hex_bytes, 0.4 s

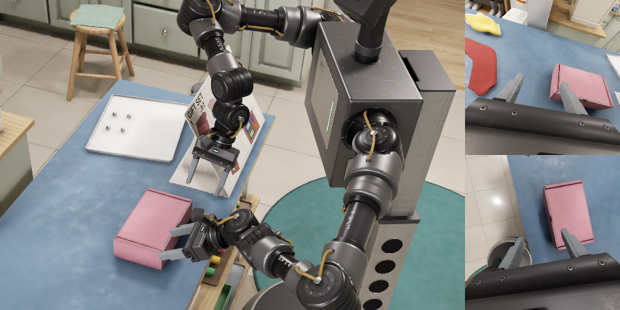R 8 1177 1336, -28 90 -34, -93 -18 32, 70. L -66 1189 1131, -82 52 23, 27 -1 96, 70. Base. Camera 1365, 4 62 78, 100 -7 0

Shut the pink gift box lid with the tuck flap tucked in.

7F38128028048048065C580780C8118008008005C6800800800
